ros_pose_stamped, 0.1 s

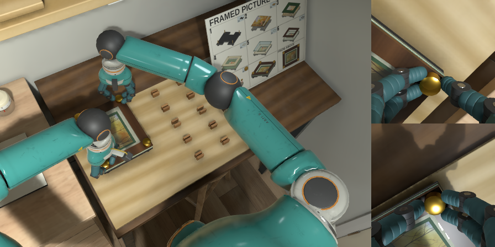R 639 -57 872, 0 1 -100, -47 -88 -1, 17, tips 0 -18 145, 12 17 146, -12 16 146. L 461 76 869, 1 1 -100, -60 80 0, 16, tips 0 16 145, 12 -15 146, -12 -19 147. Base. Camera 107 139 1728, 36 -33 -87, -54 -83 10
right_pose: {position: {x: 0.6392, y: -0.0570, z: 0.8719}, orientation: {x: -0.971, y: 0.241, z: 0.002, w: 0.004}}
right_gripper: {position: 0.0175}
right_thumb: {thumb_x: 0.0000, thumb_y: -0.0179, thumb_z: 0.1454}
right_index: {index_x: 0.0115, index_y: 0.0172, index_z: 0.1463}
right_middle: {middle_x: -0.0115, middle_y: 0.0161, middle_z: 0.1459}
left_pose: {position: {x: 0.4605, y: 0.0755, z: 0.8690}, orientation: {x: -0.314, y: 0.949, z: 0.002, w: 0.008}}
left_gripper: {position: 0.0163}
left_thumb: {thumb_x: 0.0000, thumb_y: 0.0164, thumb_z: 0.1453}
left_index: {index_x: 0.0115, index_y: -0.0150, index_z: 0.1458}
left_middle: {middle_x: -0.0115, middle_y: -0.0189, middle_z: 0.1471}
base: {forward: 0.0000, left: 0.0000, turn_left: 0.000}

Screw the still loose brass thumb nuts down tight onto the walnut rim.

right_pose: {position: {x: 0.6393, y: -0.0568, z: 0.8729}, orientation: {x: -0.986, y: 0.164, z: 0.002, w: 0.004}}
right_gripper: {position: 0.0221}
right_thumb: {thumb_x: 0.0000, thumb_y: -0.0209, thumb_z: 0.1454}
right_index: {index_x: 0.0115, index_y: 0.0202, index_z: 0.1463}
right_middle: {middle_x: -0.0115, middle_y: 0.0191, middle_z: 0.1459}
left_pose: {position: {x: 0.4605, y: 0.0756, z: 0.8690}, orientation: {x: -0.387, y: 0.922, z: 0.003, w: 0.007}}
left_gripper: {position: 0.0215}
left_thumb: {thumb_x: 0.0000, thumb_y: 0.0194, thumb_z: 0.1453}
left_index: {index_x: 0.0115, index_y: -0.0190, index_z: 0.1458}
left_middle: {middle_x: -0.0115, middle_y: -0.0219, middle_z: 0.1471}
base: {forward: 0.0000, left: -0.0001, turn_left: 0.000}
